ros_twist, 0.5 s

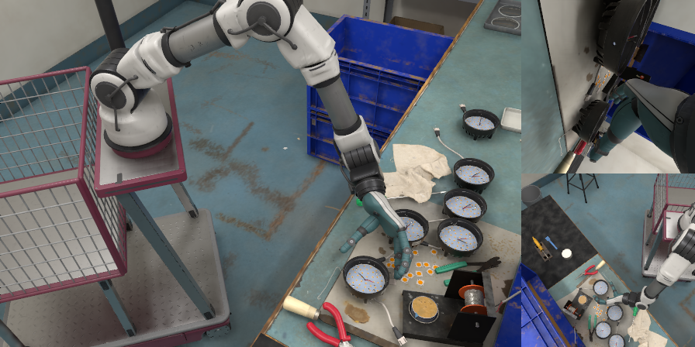R 715 -589 815, -65 -68 -33, 75 -64 -17, 96, tips 15 -13 123, 21 106 124, 4 106 125, -12 107 122. Camera 427 -1114 1650, 10 71 -70, 97 -22 -7

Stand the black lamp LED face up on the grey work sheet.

twist: {linear: {x: 0.036, y: 0.037, z: 0.143}, angular: {x: 0.20, y: -0.18, z: -0.01}}
gripper: {position: 0.096}
thumb: {thumb_x: 0.000, thumb_y: 0.000, thumb_z: 0.000}
index: {index_x: 0.000, index_y: 0.000, index_z: 0.000}
middle: {middle_x: 0.000, middle_y: 0.000, middle_z: 0.000}
ring: {ring_x: 0.000, ring_y: 0.000, ring_z: 0.000}
